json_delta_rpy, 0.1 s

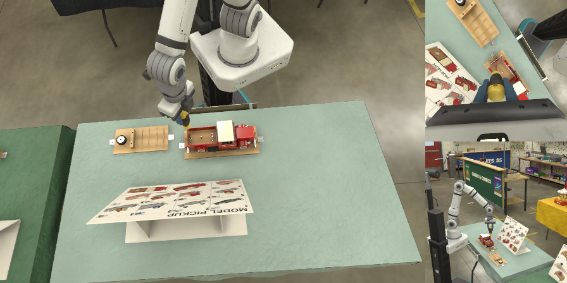R 266 -329 231, 1 -1 -100, -54 84 -1, 31. Base. Camera 658 -393 892, -37 14 -92, 48 88 -6

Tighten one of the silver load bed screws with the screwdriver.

{"arm": {"rotation": {"roll": 0.0, "pitch": 0.0, "yaw": -12.7}, "grip": 0.20}}
